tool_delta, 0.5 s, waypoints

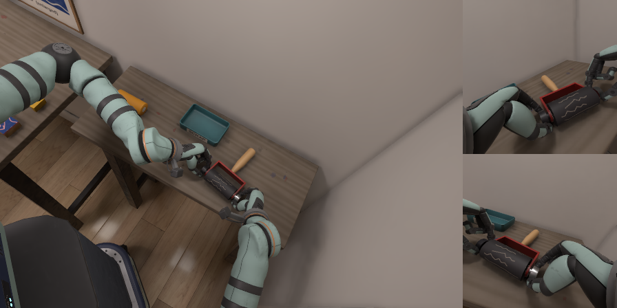R 139 771 253, -39 87 32, 63 0 77, 10, tips 13 23 104, 14 54 105, 6 37 53. L 43 771 331, 40 86 -31, -63 0 -78, 10, tips 12 -24 104, 12 -55 105, 5 -38 53. Base. Camera 1616, 14 89 44, 99 -15 0

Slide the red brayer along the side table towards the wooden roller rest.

R508498505502500497490t501515496i501485494m500500500 L491505495501500497490t502483495i503516495m500500500 B500500500
